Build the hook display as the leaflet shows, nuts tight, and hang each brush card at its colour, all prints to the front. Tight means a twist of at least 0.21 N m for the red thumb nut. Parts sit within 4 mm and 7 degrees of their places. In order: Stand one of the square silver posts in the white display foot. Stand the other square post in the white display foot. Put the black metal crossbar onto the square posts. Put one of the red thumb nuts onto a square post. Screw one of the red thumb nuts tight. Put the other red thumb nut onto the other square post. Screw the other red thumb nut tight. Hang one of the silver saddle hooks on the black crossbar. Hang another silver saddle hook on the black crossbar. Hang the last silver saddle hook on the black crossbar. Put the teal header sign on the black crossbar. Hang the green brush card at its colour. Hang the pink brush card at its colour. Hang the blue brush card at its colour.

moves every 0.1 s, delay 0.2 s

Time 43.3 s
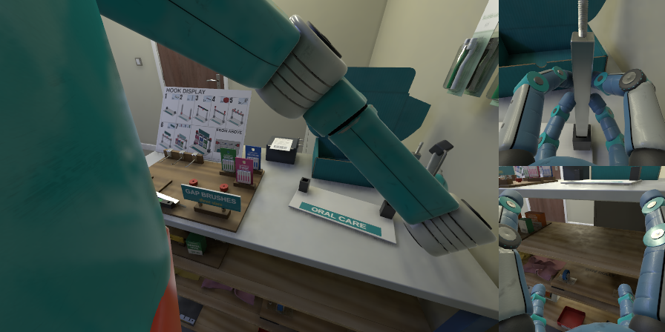C530 R553606245493495600568573509126t500427623i572500623m500572623r428500623e515556167 L590563339548518586568430477019t500517622i516500622m500484623r483500622e514507318 E557530

L500503500
L500501500
hold
hold
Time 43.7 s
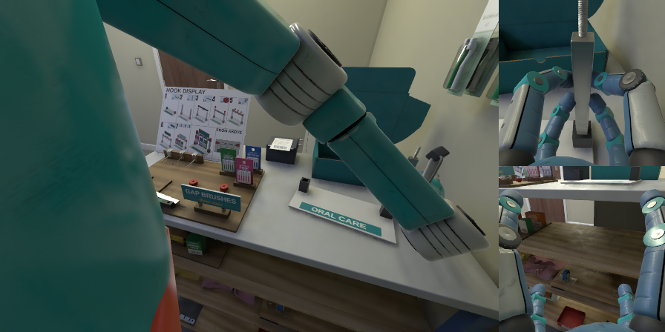C530 R553606245493495600568573509126t500427623i572500623m500572623r428500623e515556167 L590566339548518586568430477019t500517622i516500622m500484623r483500622e514509316 E557530

Li466499474r535499472
Li466499474r535499472
L499502499i466499474r535499472
L499506499i466499474r535499471
L499511500i466499474r535499471
L499513500i466499474r535499471
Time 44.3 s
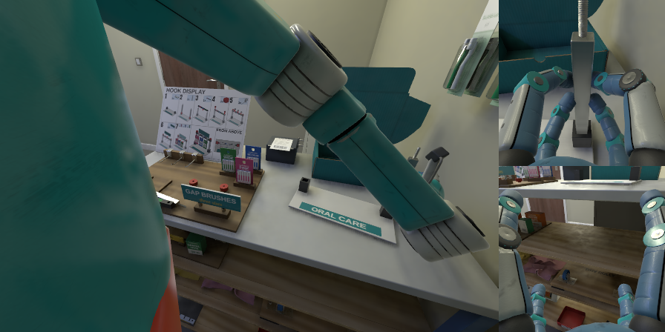C530 R553606245493495600568573509126t500427623i572500623m500572623r428500623e515556167 L590567339548518586568430477019t500517621i516500622m500484623r483500622e514511315 E557530

L499511500i466499474r535499471
L499509499i466499474r535499471
Li466499474r535499471
Li466499474r535499471
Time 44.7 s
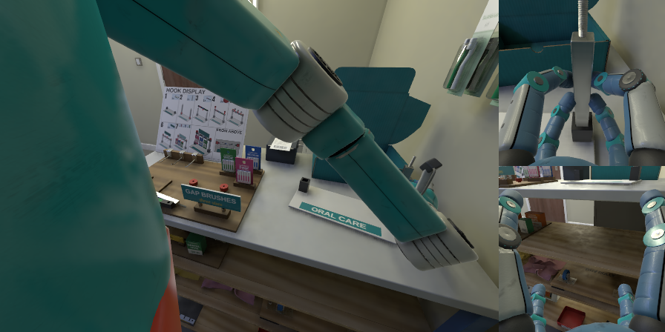C530 R553606245493495600568573509126t500427623i572500623m500572623r428500623e515556167 L590573339548518586567430477019t500517621i516500622m500484623r483500622e513515311 E557530

Li466499474r535499471
Li466499474r535499471
Lt500482490i473499483m500529480r528499481
Lt500494497i490500496m500511495r511500495
Lt500501500i501500500m500499500r499500500
Lt500502500i502500500m500498500r498500500
Lt500503500i503500500m500497500r497500500
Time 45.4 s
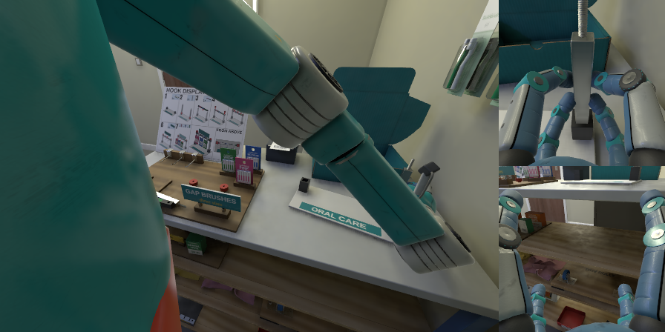C530 R553606245493495600568573509126t500427623i572500623m500572623r428500623e515556167 L590573339548518586567430476021t500518622i516500623m500484623r482500622e513515311 E557530

L499499500t500503500i503500500m500497500r497500500
Lr497500500
hold
Lt500499500i502500500m500498500
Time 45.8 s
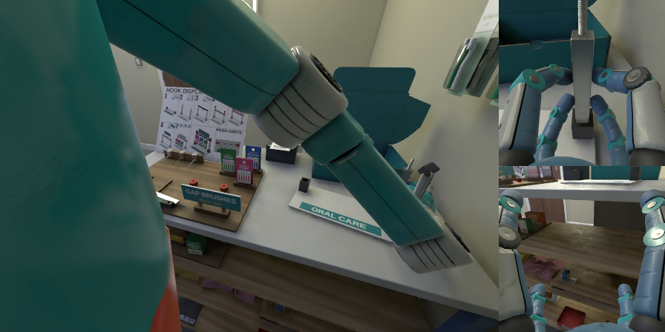C530 R553606245493495600568573509126t500427623i572500623m500572623r428500623e515556167 L590574338548518586568430477028t500521622i520500623m500480623r479500622e513515311 E557530

Lt500499500i502500500m500497500
hold
L498495497
L496491493
L494483489
L492477486t500501500i501500500
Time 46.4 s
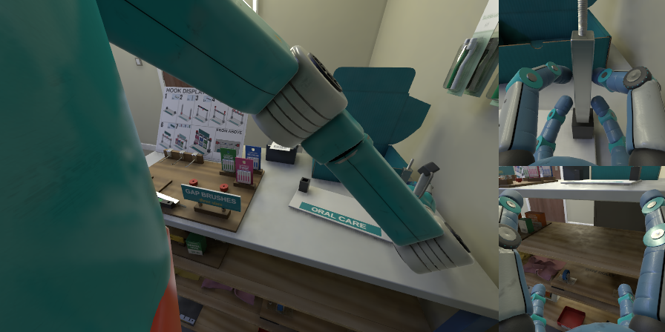C530 R553606245493495600568573509126t500427623i572500623m500572623r428500623e515556167 L590573338548518586568430477031t500521622i522500623m500477623r477500622e513515311 E557530

L493478487t500502500m500499500
L495484491t500502501i502500500r499500501
L497491495t500502501
Lt500502501r499500501
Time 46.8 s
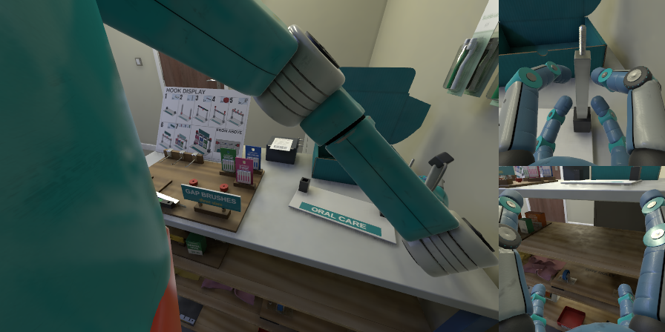C530 R553606245493495600568573509126t500427623i572500623m500572623r428500623e515556167 L587565333549518586567430477032t500522622i523500623m500476623r477500622e513509317 E557530

Lr499500500
hold
L499498499499500499500
L494497500495498496500
L488497502489495491500e495495512
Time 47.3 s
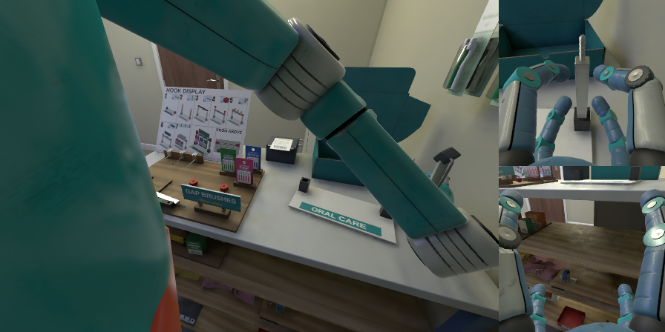C530 R553606245493495600568573509126t500427623i572500623m500572623r428500623e515556167 L586563332548518586567430477035t500524623i524500623m500476623r476500623e513508318 E557530

L479497504480491485500
L470495505473486479500
L462495507469482475500
L457496508468479474500
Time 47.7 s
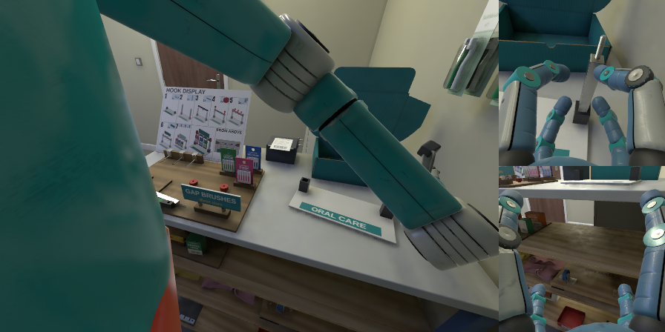C530 R553606245493495600568573509126t500427623i572500623m500572623r428500623e515556167 L581562332545527585559419495035t500524623i524500623m500476623r475500623e510506324 E557530

L455496510470476474500
L452497511472473475500
L449498512473470475500
L447499512475468476500
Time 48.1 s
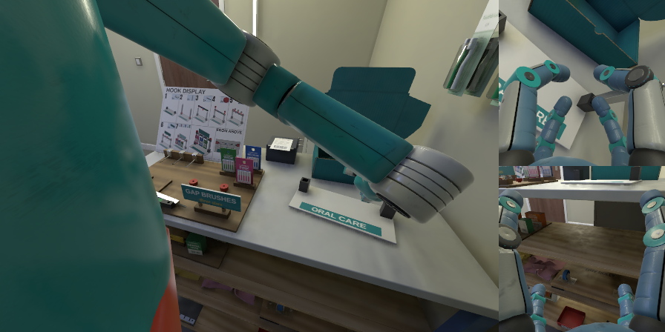C530 R553606245493495600568573509126t500427623i572500623m500572623r428500623e515556167 L563561336534551579518414548035t500524623i524500623m500476623r475500623e494508338 E557530

L445500513477467478500
L443500514479465479500
L442501514481464481500
L442502514483463483500
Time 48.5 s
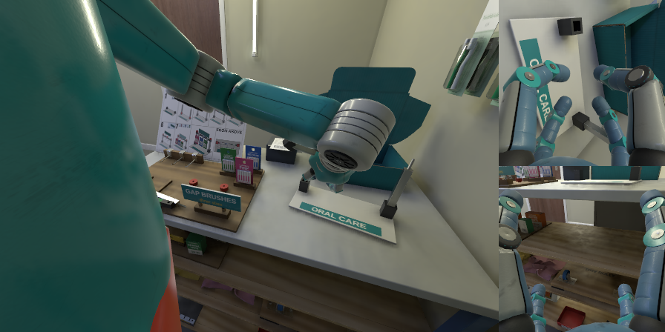C530 R553606245493495600568573509126t500427623i572500623m500572623r428500623e515556167 L536562342519573566454448572035t500524623i524500623m500476623r475500623e463515348 E557530

L442503514485463484500
L442503514487463485500
L441503514488462486500
L441504514489462487500
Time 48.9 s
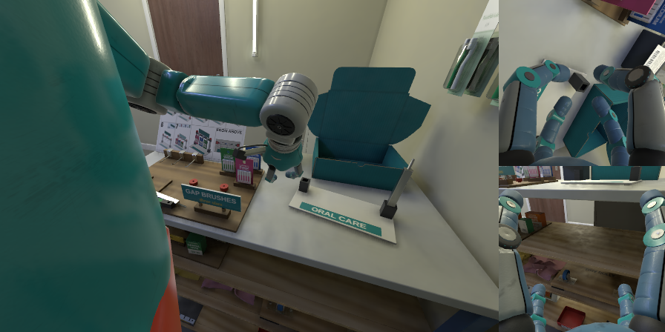C530 R553606245493495600568573509126t500427623i572500623m500572623r428500623e515556167 L514563347508584554415477548035t500524623i524500623m500476623r475500623e444515348 E557530

L442505513491462489500
L442505513493462490500e450474488
L442506513494462491500e454473485
L441506513495461492500
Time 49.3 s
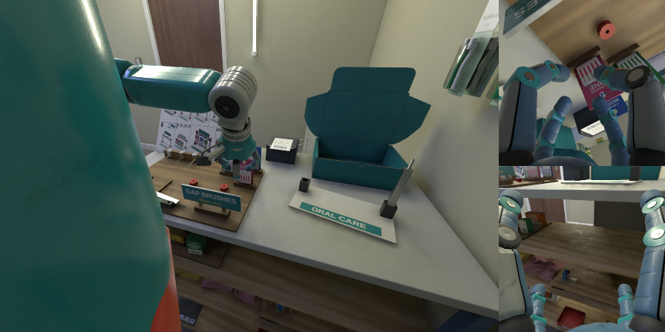C530 R554606245493495600568573509126t500427623i572500623m500572623r428500623e515556167 L488565353497591541400500494035t500524623i524500623m500476623r475500623e419508344 E557530

L441507511496461493500
L441508510497461493500
L440509510498460494500
L441509509499459495500
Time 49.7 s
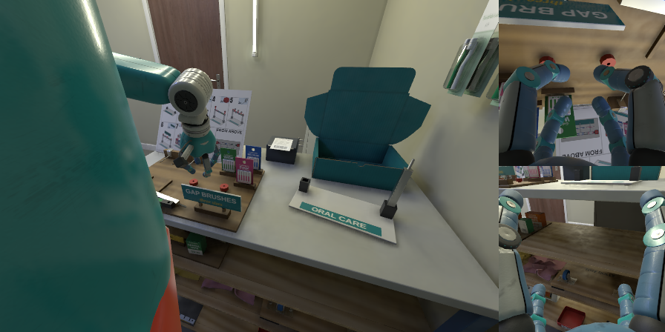C530 R554606245493495600568573509126t500427623i572500623m500572623r428500623e515556167 L463569358489595528421509440035t500524623i524500623m500476623r475500623e399497336 E557530

L440510507500457495500
L441511505501457496500
L444512502502459497500
L449512501503461498500
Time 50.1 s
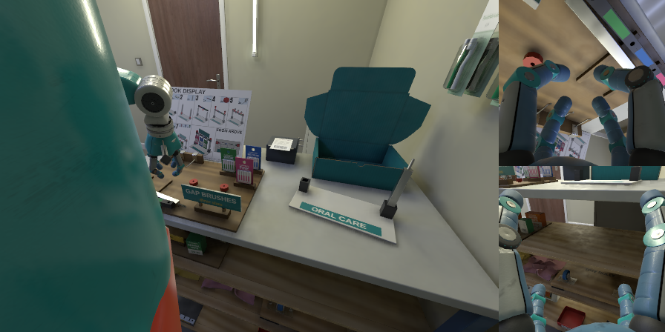C530 R554606245493495600568573509126t500427623i572500623m500572623r428500623e515556167 L433574362483597516481512403035t500524623i524500623m500476623r475500623e383496318 E557530

L462509500502470498500
L476506499502480499500
L489502499501490500500
hold
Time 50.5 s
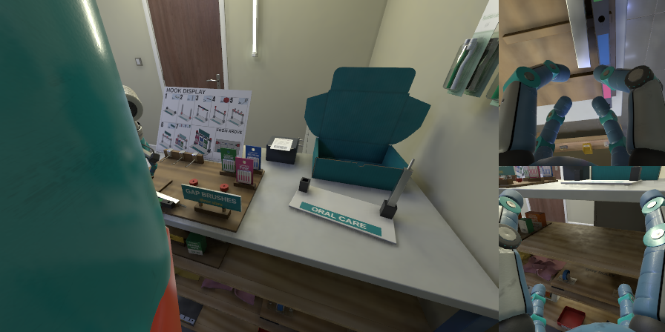C530 R554606245493495600568573509126t500427623i572500623m500572623r428500623e515556167 L414579362480598509532515406035t500524623i524500623m500476623r475500623e378500308 E557530

L500499500
hold
hold
hold
hold
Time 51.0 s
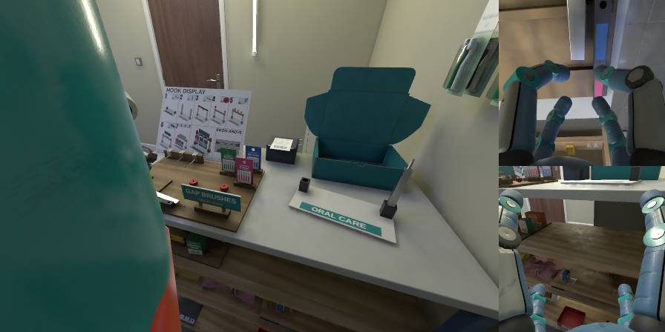C530 R554606245493495600568573509126t500427623i572500623m500572623r428500623e515556167 L412579362479598508537515408035t500524623i524500623m500476623r475500623e378501307 E557530

L501499501
hold
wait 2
L501504501
L502510502
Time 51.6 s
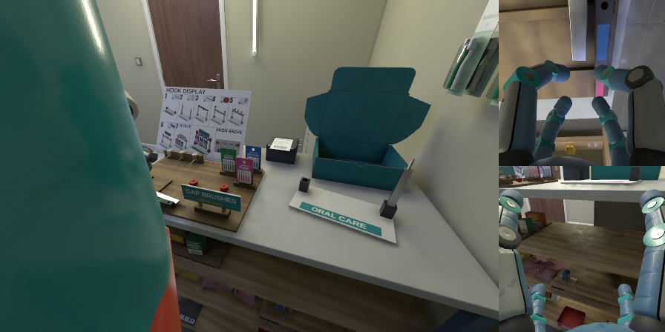C530 R554606245493495600568573509126t500427623i572500623m500572623r428500623e515556167 L412579362479598508537515408035t500524623i524500623m500476623r475500623e378501308 E557530

L502512503501500500500
L502512502
L502509503500501500500
L502507505500502500500
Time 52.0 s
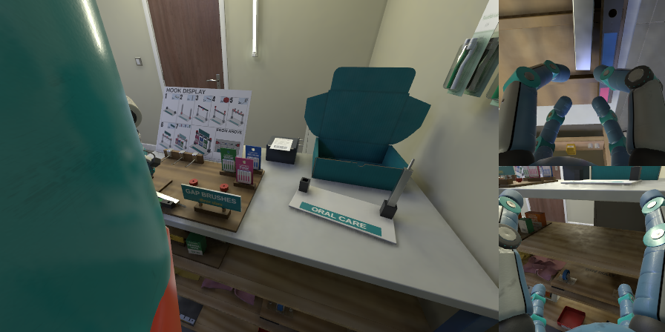C530 R554606245493495600568573509126t500427623i572500623m500572623r428500623e515556167 L413584363479597509537516408035t500524623i524500623m500476623r475500623e380503308 E557530

L504505509500507500500
L507504512500512500500
L510502516500516500500
L513501519500518500500
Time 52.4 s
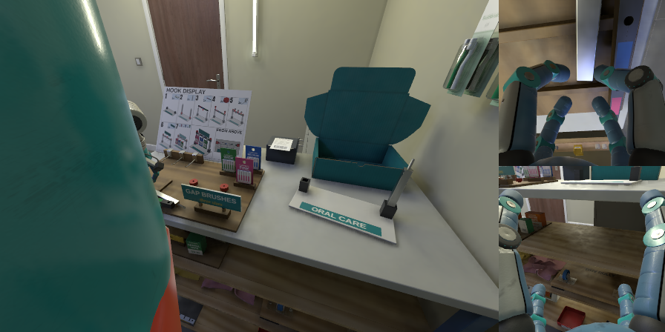C530 R554606245493495600568573509126t500427623i572500623m500572623r428500623e515556167 L415587367480597511527516405035t500525623i524500623m500476623r475500623e382506312 E557530

L515499519500519500500
L515499518500519500500
L517498517500518499500
L517498514500518500500
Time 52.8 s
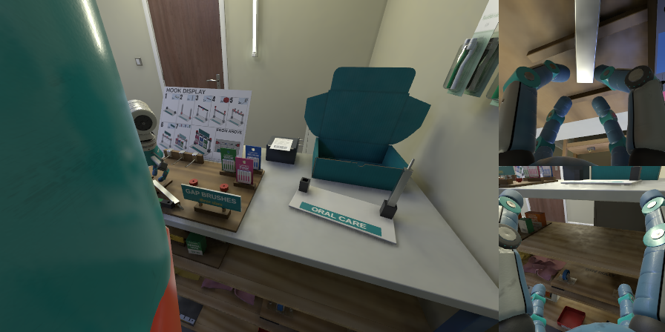C530 R554606245493495600568573509126t500427623i572500623m500572623r428500623e515556167 L421588375484597516499516401035t500525623i524500623m500476623r475500623e386505318 E557530

L515495509500515500500
L512491504500511500500
L512487492500506500500
L514486479
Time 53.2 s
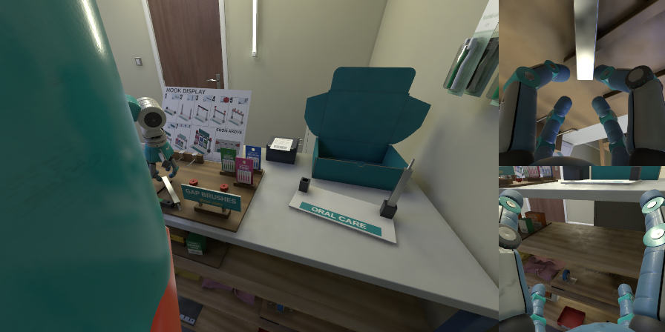C530 R553606245493495600568573509126t500427623i572500623m500572623r428500623e515556167 L428586379488598519477515404035t500525623i524500623m500476623r475500623e389504322 E557530

L517491472
L519497469
L517501472
L514501478
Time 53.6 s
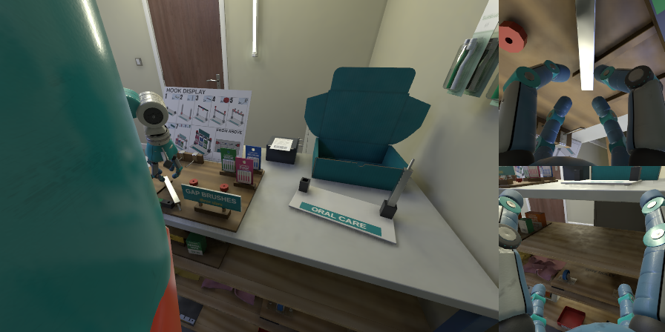C530 R554606245493495600568573509126t500427623i572500623m500572623r428500623e515556167 L434582370488597519476516404035t500525623i524500623m500476623r475500623e387502321 E557530

L508500488
hold
L500499500
L500499500
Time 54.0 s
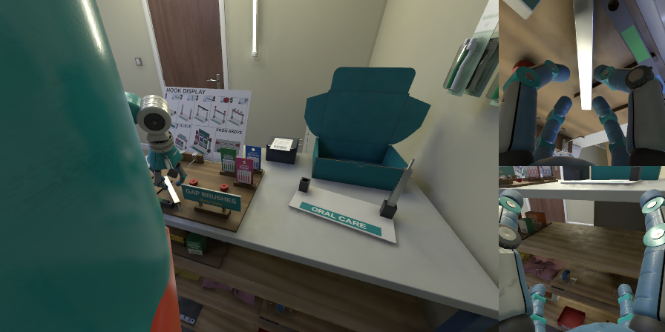C530 R554606245493495600568573509126t500427623i572500623m500572623r428500623e515556167 L439583363488597519476516404035t500525623i524500623m500476623r475500623e387505319 E557530

hold
L499503499500498499500
L497508498499497499500
L497513498499497500500
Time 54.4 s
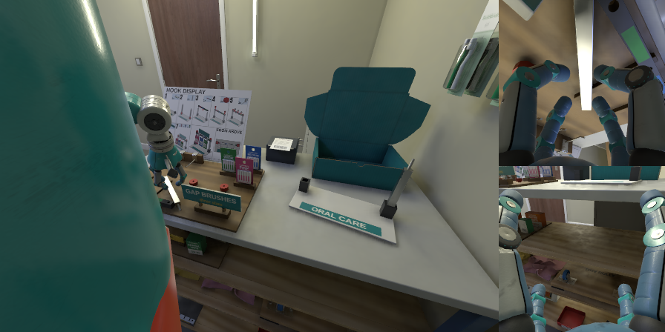C530 R554606245493495600568573509126t500427623i572500623m500572623r428500623e515556167 L439583363488598519476516404035t500525623i524500623m500476623r475500623e387505319 E557530

L498515499499498500500
L499512500
L500508500
L500504500
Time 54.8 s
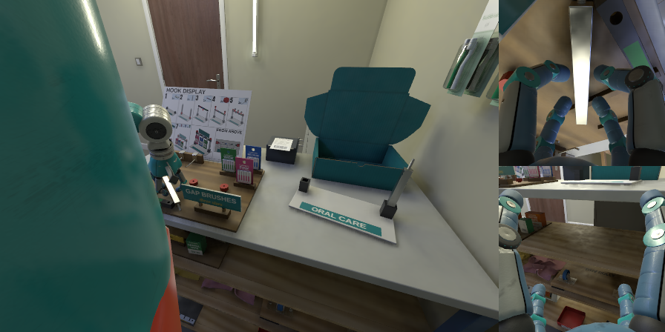C530 R554606245493495600568573509126t500427623i572500623m500572623r428500623e515556167 L438589362488598517480514403035t500525623i524500623m500476623r475500623e387508318 E557530

hold
hold
Lt500495500i496500500m500504500r504500500
Li490500500m500505500r510500500
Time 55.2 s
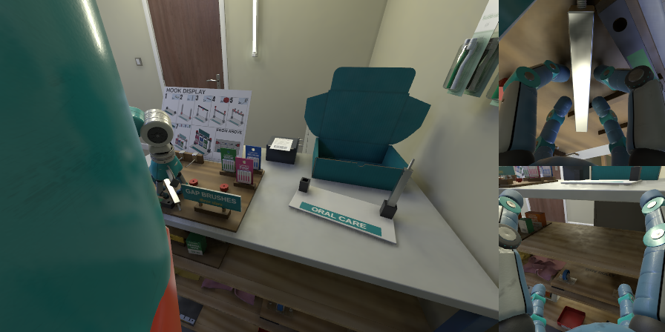C530 R554606245493495600568573509126t500427623i572500623m500572623r428500623e515556167 L438591362488598517480514403035t500525623i524500623m500476623r475500623e388510318 E557530

Lt500495500i493500500m500505500r505500500
Lt500495500i495500500m500505500r505500500
Lt500495500i500500499m500505500r501500500
Lt500494497i490500496m500508496r510500496
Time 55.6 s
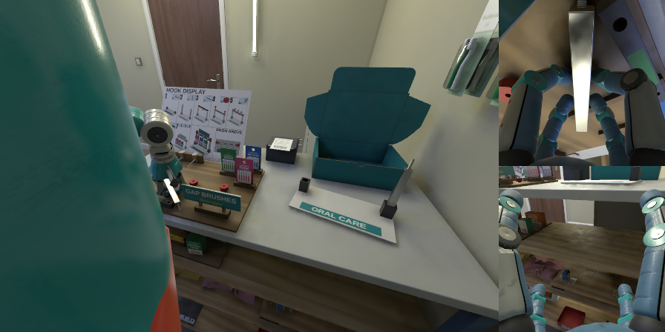C530 R554606245493495600568573509126t500427623i572500623m500572623r428500623e515556167 L438591362488598517480514403027t500520623i519500624m500480623r481500624e388510318 E557530

Lt500484491i475500486m500523487r525500486
Lt500476483i465500474m500533475r535500474
L500498500t500476483i465500473m500534474r535500473
L500494500t500476483i465500472m500534473r535500471
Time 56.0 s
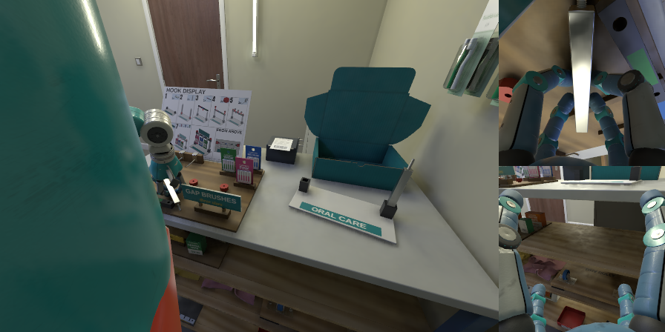C530 R554606245493495600568573509126t500427623i572500623m500572623r428500623e515556167 L438591362488598517480514403020t500517623i517500623m500483622r483500623e388510318 E557530

L501488500500501500500i465500472r536500471
L503481501501505501500i465500473
L505475502502512502500e497479509
L511471505504524505500
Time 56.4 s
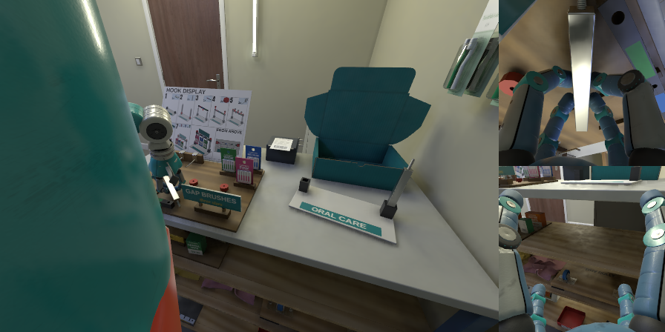C530 R554606245493495600568573509126t500427623i572500623m500572623r428500623e515556167 L439588362489598517479515403019t500516622i516500622m500483622r484500623e388508318 E557530

L517470508506535508500
L523471509508541510500
L528473509508544512500
L531476507509545515500
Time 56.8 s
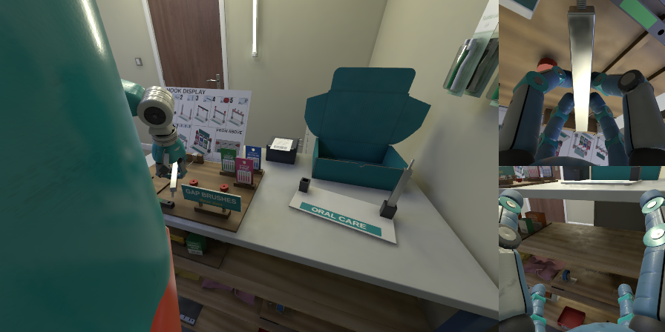C530 R554607245493495600568573509126t500427623i572500623m500572623r428500623e515556167 L446574366490594532434518427019t500516622i516500622m500483622r484500623e389495327 E557530

L534478506510545517500
L537480505510543518500
L539482504510542520500
L541484503512541522500
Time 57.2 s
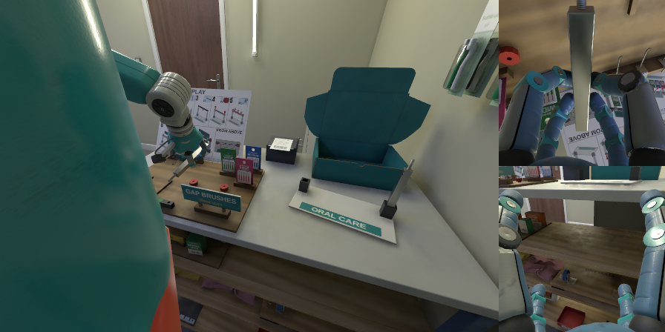C530 R554607245493495600568573509126t500427623i572500623m500572623r428500623e515556167 L458566369495588548402505479019t500516622i516500622m500483622r484500623e395487335 E557530

L543486502513540523500
L545489500513540524500
L546491499514538525500
L548493499516537527500
